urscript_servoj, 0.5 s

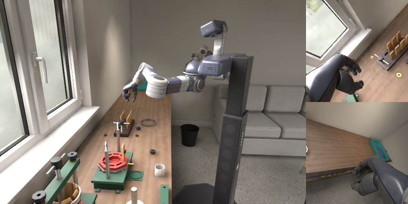R joints 85 82 -49 114 78 -100 30, 397 -377 404, 0 0 -100, 99 -17 0, 16, tips 15 31 124, 23 63 126, 6 62 126, -10 40 66, -22 39 59. L joints 77 96 -80 114 69 -76 57, 466 321 325, 0 -1 -100, -96 -28 1, 22, tips 15 -28 125, 24 -65 126, 6 -65 125, -10 -40 66, -21 -39 60. Torso joints 613. Base. Camera -405 1281 735, 56 -77 -31, -81 -59 1
servoj([1.4822, 1.4373, -0.8554, 1.9910, 1.3561, -1.7374, 0.5207]) # right
rq_move(212) # right
set_thumb([0.015, 0.031, 0.124]) # right
set_index([0.023, 0.063, 0.126]) # right
set_middle([0.006, 0.062, 0.126]) # right
set_ring([-0.010, 0.040, 0.066]) # right
set_little([-0.022, 0.039, 0.059]) # right
servoj([1.3365, 1.6701, -1.3915, 1.9863, 1.2086, -1.3201, 0.9921]) # left
rq_move(197) # left
set_thumb([0.015, -0.028, 0.125]) # left
set_index([0.024, -0.065, 0.126]) # left
set_middle([0.006, -0.065, 0.125]) # left
set_ring([-0.010, -0.040, 0.066]) # left
set_little([-0.021, -0.039, 0.060]) # left
set_torso([0.613])
set_base([0.000, 0.000, 0.0000])

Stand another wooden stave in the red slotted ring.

servoj([1.4829, 1.4368, -0.8528, 1.9914, 1.3575, -1.7392, 0.5203]) # right
rq_move(213) # right
set_thumb([0.015, 0.032, 0.124]) # right
set_index([0.024, 0.062, 0.125]) # right
set_little([-0.021, 0.039, 0.060]) # right
servoj([0.9586, 1.5439, -1.6292, 1.7845, 0.9058, -1.3195, 1.3279]) # left
rq_move(198) # left
set_base([0.000, 0.000, -0.0001])
